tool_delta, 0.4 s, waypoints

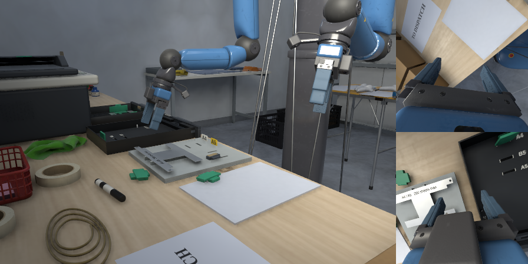R -167 251 1029, -34 93 -16, -44 0 90, 88. L 274 127 695, -25 93 -28, 40 36 84, 94. Base. Camera 349, 0 27 96, 100 1 0

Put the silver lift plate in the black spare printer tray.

R499502500500501500500 L502502498499500499500 B520579558
